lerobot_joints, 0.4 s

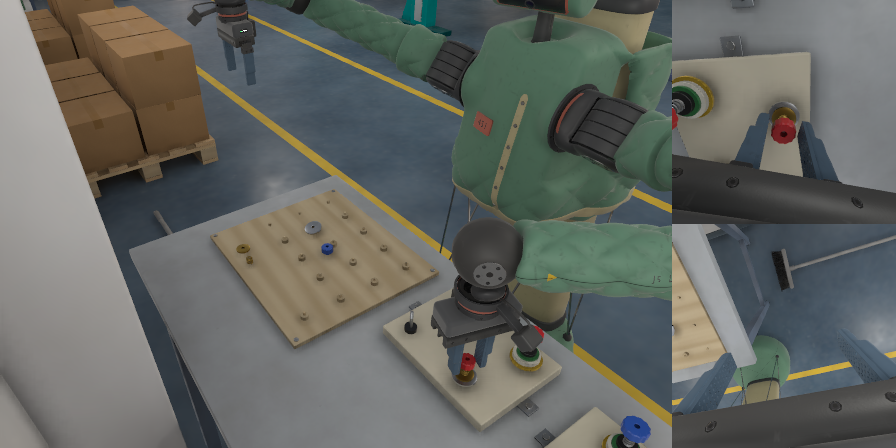R joints 125 64 -100 112 -68 104 -131, 645 -367 1091, 0 0 -100, 0 -100 0, 110. L joints 126 72 -122 117 100 -87 117, 647 442 887, 0 0 -100, 97 -25 0, 32. Torso joints 465. Camera 1048 765 1497, -40 -70 -59, -86 52 -3
{"right_j1.pos": 125.2, "right_j2.pos": 63.6, "right_j3.pos": -100.0, "right_j4.pos": 111.5, "right_j5.pos": -67.6, "right_j6.pos": 103.9, "right_j7.pos": -130.5, "right_grip.pos": 100, "left_j1.pos": 125.8, "left_j2.pos": 71.7, "left_j3.pos": -122.0, "left_j4.pos": 116.7, "left_j5.pos": 100.4, "left_j6.pos": -87.2, "left_j7.pos": 117.2, "left_grip.pos": 30, "t1.pos": 465.3}

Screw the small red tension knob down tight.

{"right_j1.pos": 125.1, "right_j2.pos": 63.6, "right_j3.pos": -100.0, "right_j4.pos": 111.6, "right_j5.pos": -67.7, "right_j6.pos": 103.9, "right_j7.pos": -130.5, "right_grip.pos": 100, "left_j1.pos": 125.8, "left_j2.pos": 71.7, "left_j3.pos": -121.9, "left_j4.pos": 116.7, "left_j5.pos": 100.4, "left_j6.pos": -87.3, "left_j7.pos": 111.1, "left_grip.pos": 12, "t1.pos": 465.8}
